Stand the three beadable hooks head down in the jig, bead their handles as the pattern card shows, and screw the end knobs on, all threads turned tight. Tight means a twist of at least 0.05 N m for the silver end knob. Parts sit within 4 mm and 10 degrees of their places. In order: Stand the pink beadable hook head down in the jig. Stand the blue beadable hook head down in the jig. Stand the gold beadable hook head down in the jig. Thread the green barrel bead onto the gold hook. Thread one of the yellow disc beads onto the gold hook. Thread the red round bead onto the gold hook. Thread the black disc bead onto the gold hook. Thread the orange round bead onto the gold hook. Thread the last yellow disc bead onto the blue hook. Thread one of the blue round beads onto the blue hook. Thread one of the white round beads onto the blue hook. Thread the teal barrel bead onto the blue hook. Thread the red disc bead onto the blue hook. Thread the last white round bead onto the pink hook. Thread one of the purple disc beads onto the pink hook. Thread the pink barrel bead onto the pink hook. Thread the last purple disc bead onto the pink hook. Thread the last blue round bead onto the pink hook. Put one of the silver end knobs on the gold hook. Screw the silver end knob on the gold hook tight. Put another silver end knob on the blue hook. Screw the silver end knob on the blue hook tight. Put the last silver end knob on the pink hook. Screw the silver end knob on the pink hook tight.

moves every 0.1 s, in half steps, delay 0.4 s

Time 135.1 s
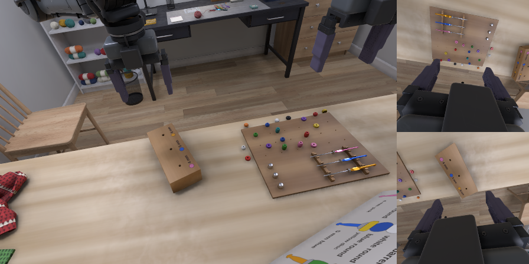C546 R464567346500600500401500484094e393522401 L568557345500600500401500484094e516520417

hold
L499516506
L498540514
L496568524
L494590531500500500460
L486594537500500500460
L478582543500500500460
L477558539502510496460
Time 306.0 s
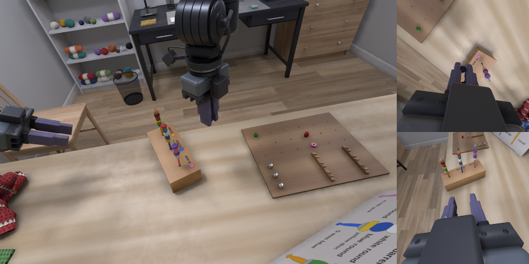C546 R413582332583552520524500403030e322479342 L497582337501600500430501429013e509524426

L475504492
L493502498
L500500500
hold
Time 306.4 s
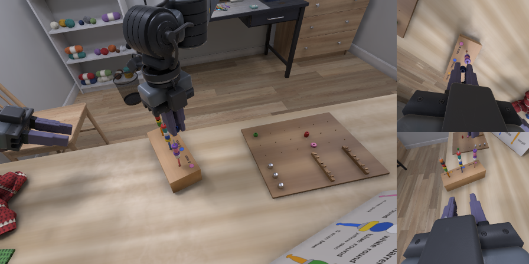C546 R413582332583552520524500403030e322479342 L479583331501600500422501437013e509526415

L500502500
L502512499
L502524499
L502526499
L500524500
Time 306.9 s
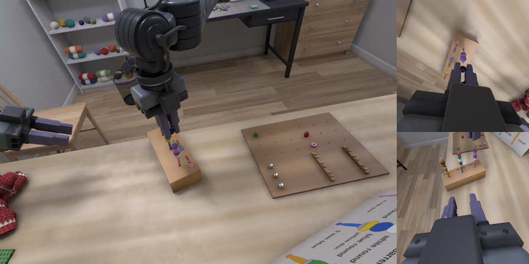C546 R413582332583552520524500403030e322479342 L477583330500600500422500438013e509526413

L496526501
L496528501500500500513
L497518500
hold
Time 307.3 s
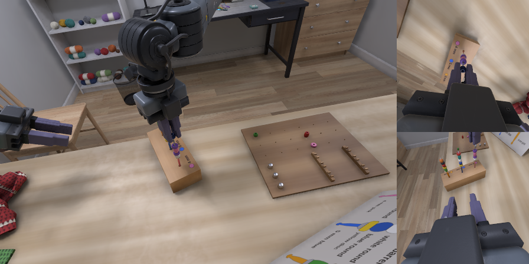C546 R414582332583552520524500403030e322479342 L477587330501600500422500438013e511526412

hold
hold
hold
hold
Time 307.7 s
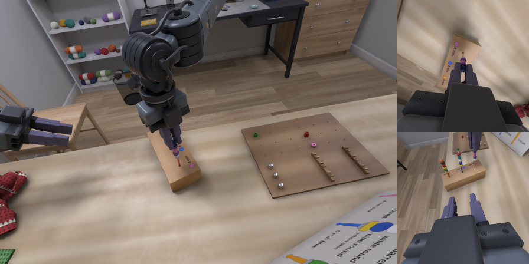C546 R414582332583552520524500403030e322479342 L476592330501600500422500438013e513526410

hold
R515506516 L500474500
R533512535 L508450501
R550518557 L541452503
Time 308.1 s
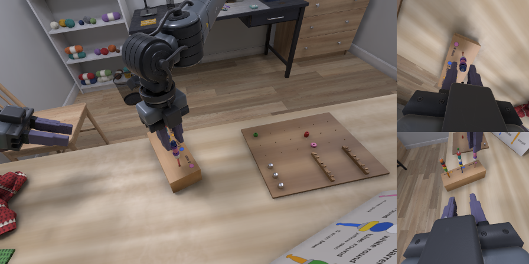C546 R413582332583552520524500403030e322479342 L476592330500600500422500438026e513526410

R561524567 L577466503500500500500
R569530568 L596490505500502500500
R571534564 L602514506
R572542555 L599534503
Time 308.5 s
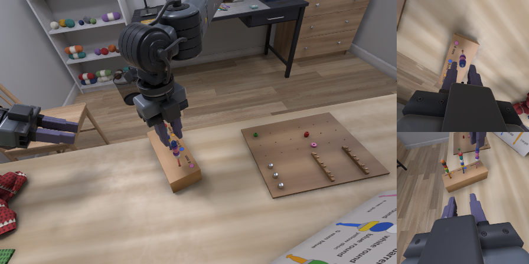C546 R417583336583552520524500403030e323481343 L477587330500600500421500438026e510526412

R573550544e553564512 L594550502500502500500
R575556533e563564509 L589562503
R570558521500500500500 L584566502
R556548516 L581568502
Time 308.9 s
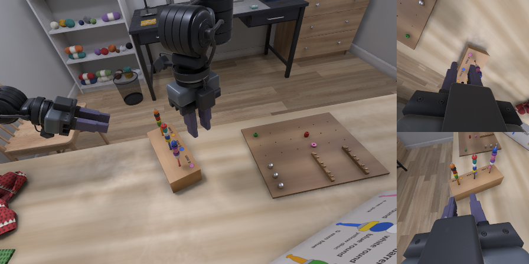C546 R432590350583552520524500403030e329492348 L496584331500600500421500439026e508526419

R539534510 L581570502499502498500e555498482
R518518503 L579570503e558496480
L577566503500502500500e551496477
L561554503
